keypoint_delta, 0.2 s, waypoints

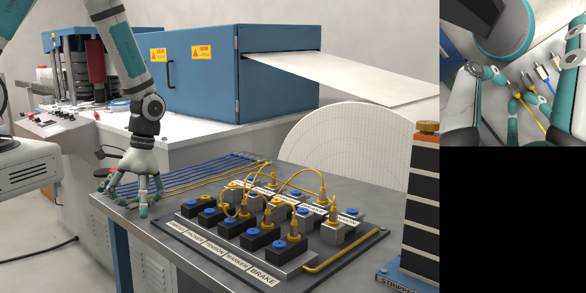R -233 379 874, -20 96 -17, 72 26 64, 41, tips 0 -29 132, 113 -37 129, 17 23 133, -17 22 132, -113 -37 129. Base. Camera 1189, -1 26 97, 100 3 0

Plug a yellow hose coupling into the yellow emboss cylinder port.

R500503500504501504495498496t500505500i500500500m497496500r503497500l500500500 B500500500
